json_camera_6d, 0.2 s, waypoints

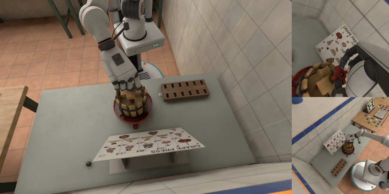R -77 -49 636, 1 53 85, 60 67 -43, 16, tips 24 37 156, 30 85 156, 9 64 89, -14 61 79, -31 60 72. Base. Camera 806, 0 -48 -88
{"arm": {"position": [-0.077, -0.049, 0.636], "rotation": [0.798, -0.513, 0.317, 0.603, 0.672, -0.430], "gripper": 0.016, "thumb": [0.024, 0.037, 0.156], "index": [0.030, 0.085, 0.156], "middle": [0.009, 0.064, 0.089], "ring": [-0.014, 0.061, 0.079], "little": [-0.031, 0.060, 0.072]}, "base": [0.000, 0.000, 0.000]}

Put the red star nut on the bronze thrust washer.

{"arm": {"position": [-0.078, -0.051, 0.639], "rotation": [0.798, -0.515, 0.314, 0.603, 0.675, -0.424], "gripper": 0.001, "thumb": [0.026, 0.045, 0.153], "index": [0.029, 0.075, 0.150], "middle": [0.009, 0.064, 0.089], "ring": [-0.014, 0.061, 0.079], "little": [-0.030, 0.059, 0.072]}, "base": [0.000, 0.000, 0.000]}
